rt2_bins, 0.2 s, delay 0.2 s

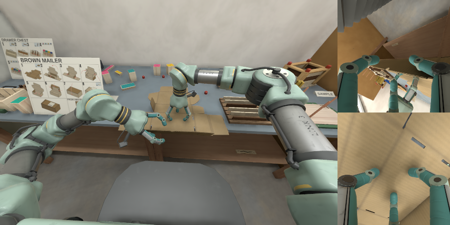R 531 -22 18, 0 0 -100, -100 -2 0, 68, tips 0 -42 147, 37 21 147, -36 21 146. L 374 60 75, 11 -70 -71, 15 72 -68, 69, tips 0 44 147, 36 -21 147, -36 -21 147. Base. Head 3 45. Camera 103 6 466, 71 4 -70, 5 -100 0

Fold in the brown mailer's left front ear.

0 128 128 128 128 128 128 126 128 128 128 128 128 128 127 129 128 128 128 128 128 128 128 132 128 127 128 128 128 128 128 128 128 128 128 128 128 128
